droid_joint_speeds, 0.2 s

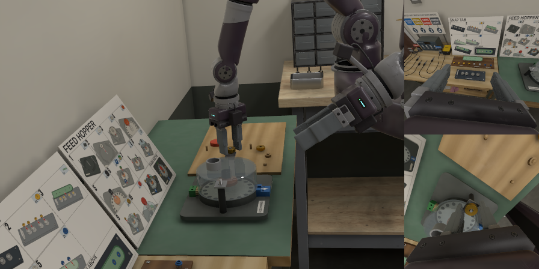R joints 6 30 35 96 0 18 -120, 416 -227 112, 0 0 -100, -92 -40 0, 37. L joints 52 -5 37 124 103 52 12, 400 349 338, 85 -15 -50, -29 -93 -23, 94. Torso joints 787. Base. Camera 699 1215 678, -13 -93 -33, -98 18 -10

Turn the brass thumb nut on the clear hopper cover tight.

[0.00, 0.01, 0.00, -0.01, -0.01, 0.01, -2.11, 0.60, 0.00, 0.00, 0.00, 0.00, 0.00, 0.00, 0.00, 0.00, 0.000, 0.000, 0.000, 0.00]
